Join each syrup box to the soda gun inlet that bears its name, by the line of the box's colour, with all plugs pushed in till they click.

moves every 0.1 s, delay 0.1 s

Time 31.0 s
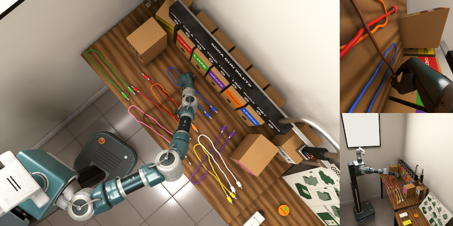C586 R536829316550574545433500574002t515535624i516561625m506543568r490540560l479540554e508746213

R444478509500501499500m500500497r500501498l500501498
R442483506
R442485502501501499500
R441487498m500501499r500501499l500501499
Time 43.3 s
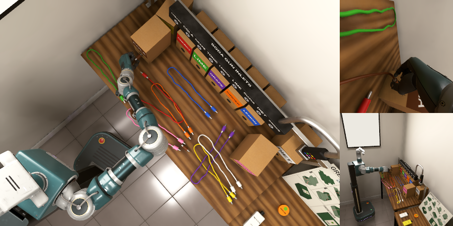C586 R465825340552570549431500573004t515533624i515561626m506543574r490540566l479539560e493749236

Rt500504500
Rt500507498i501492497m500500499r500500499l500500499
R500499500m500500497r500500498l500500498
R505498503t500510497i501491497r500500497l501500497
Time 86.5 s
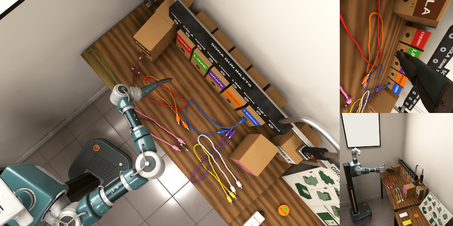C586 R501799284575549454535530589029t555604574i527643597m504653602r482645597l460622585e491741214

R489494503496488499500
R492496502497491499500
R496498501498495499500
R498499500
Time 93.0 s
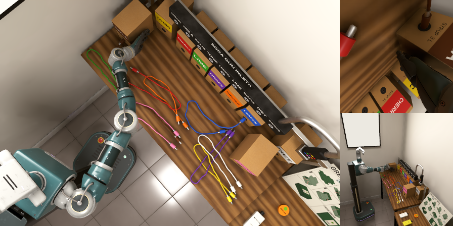C586 R489819350593536499483545588030t555604574i527644597m505655599r482646597l460622585e468765252

R505461470m500506491
R504456469m499496505r500501498
R502458471499500500500i500501498m499494509r500501498
R501466476i500501498r500501498
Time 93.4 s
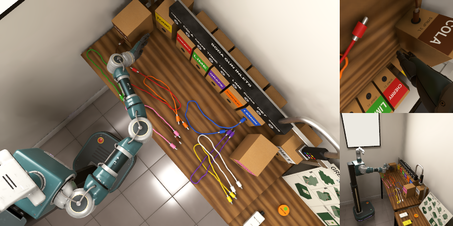C586 R491807340593537500482543589033t555604574i526643598m506662590r483645598l460622585e481760245

R500475483i500502497m499495507r500501498
R499486491i500502497r499503497
hold
R499498499
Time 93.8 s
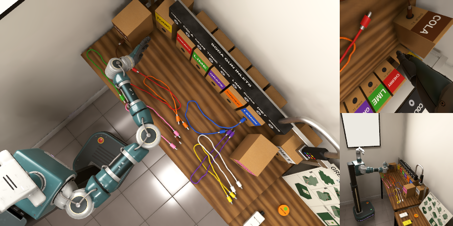C586 R492797333593537500483544588029t555604574i526641600m504654601r483643600l460622585e488755240

R499499499500500499500
hold
Rr500499500
Rt504498501i500501499m500499502
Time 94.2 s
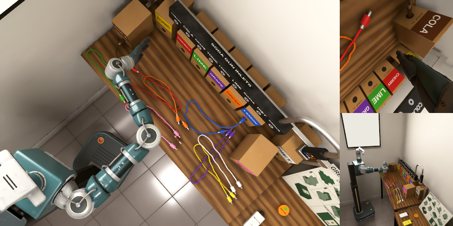C586 R492796333593537500483544588028t555604574i526641600m504654602r482646596l460622585e488755240

Rt519481512i497493507m499482514r501492507l500499502
Rt521453530i492480517m499429522r502456523l502479515
Rt499425544i490469521m501398490r506411508l511437514
Rt456410539i492472516m503416460r507408464l517421484
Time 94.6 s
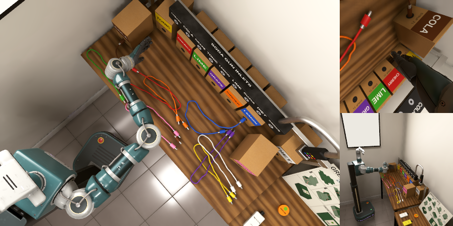C586 R492796333593537500483544588028t576574594i521628612m503606625r483617615l462610596e488755240

Rt442428521i497484508m502461456r505443451l513443461
Rt458456504r502484465l510479465
Rm500498493l505498485
Rt492494498m500500495r500500494l502500494
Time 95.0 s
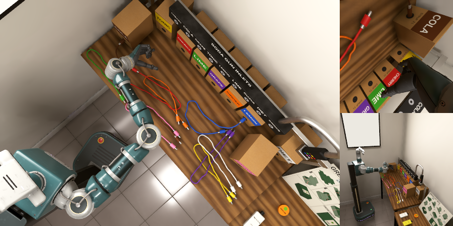C586 R492796333593537500483544588066t524494625i515606624m506544580r490540572l477539566e488755240

Rt494498499l501500496
Rl500501497
Rl500500499
hold
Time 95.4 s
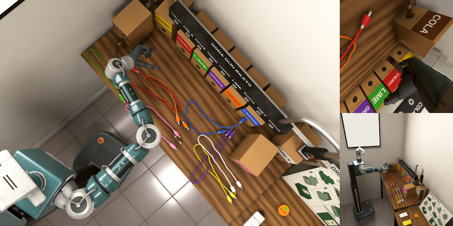C586 R492796333593537500483544588072t515488623i516606624m506544575r490540566l479539560e488755240

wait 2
R497498499t500503501i499497501
R491491493t500511502i499488502
R482483485t500516501i500484501e504490498
R472473476t500514500i500487500
R466467470t500510500i500490500
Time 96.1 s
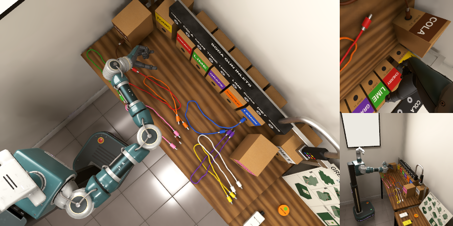C586 R488792329593537500483544588052t515501625i515591625m506544575r490540566l478539560e489752239

R463464467t500511500i500488500
R462463467t500514500i500487500
R462463467t500512500i500488500
R461463467t500510500i500489500e495480507
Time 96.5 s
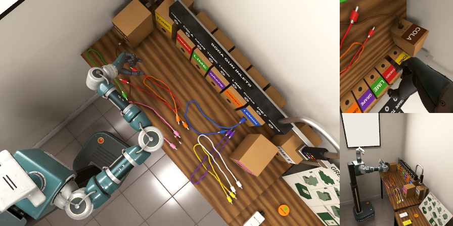C586 R473778316593537500482543588030t515515624i515577625m506544575r490540566l478539560e490746239

R461463467t500508500i500495500
R461462467t500498500i500499500e490459508
R462462467t501507498i501489498m500500498r500500499l500500499e485444507
R462462466t500501500i500497500m500500499e481436504
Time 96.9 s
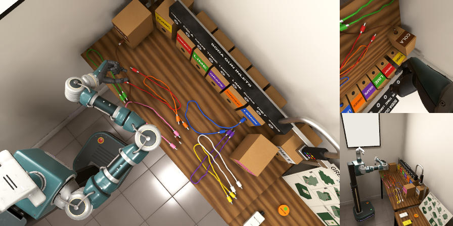C586 R458763304593537501482543588021t515521624i515571625m506544575r490540566l478539560e486731242

R461464466t500508499i500493499e478439501
R461463467t501519495i502484494m500500498r500501498l501501498e474437497
R463464468t500501500i500501500m500500501r500500501l501500500e470437492
R465466470t500495502i499508502r500500501e469440487
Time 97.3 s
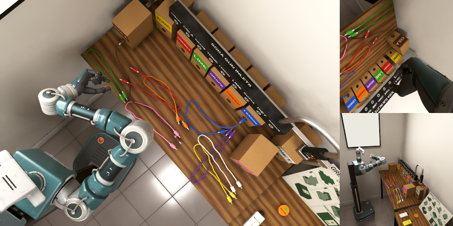C586 R445750292593537501482543588006t515531623i516560624m506544573r490540565l478539559e480712242

R472473476499501500500e472452486
R479481483e479466487
R489491491500501500500t500498500e488482492
hold
